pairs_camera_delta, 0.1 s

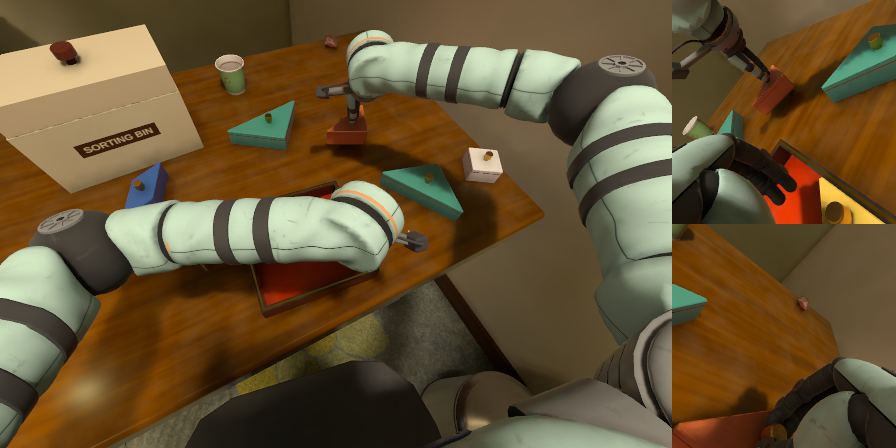R 36 -238 657, -5 50 86, 2 -86 50, 9, tips 13 28 105, 17 50 105, 3 49 106. L 15 6 501, -4 50 87, 13 86 -49, 35, tips 12 -14 105, 18 -62 106, 3 -61 105. Base. Head -16 49. Camera 523, 6 -50 -86

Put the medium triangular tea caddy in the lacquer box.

R: position x=-5 y=+10 z=-18 rotation rx=+0.5 ry=-4.8 rz=-8.1 grip=-9 thumb thumb_x=+0 thumb_y=+8 thumb_z=-2 index index_x=+0 index_y=-4 index_z=-1 middle middle_x=+0 middle_y=-3 middle_z=-1 | L: position x=-43 y=-13 z=-1 rotation rx=+0.0 ry=-1.5 rz=-2.6 grip=+6 thumb thumb_x=+0 thumb_y=+2 thumb_z=+0 index index_x=+0 index_y=-4 index_z=+0 middle middle_x=+0 middle_y=-4 middle_z=+0 | base forward=+0 left=+0 turn_left=+0.0 | head pan=+0.2 tilt=-0.2
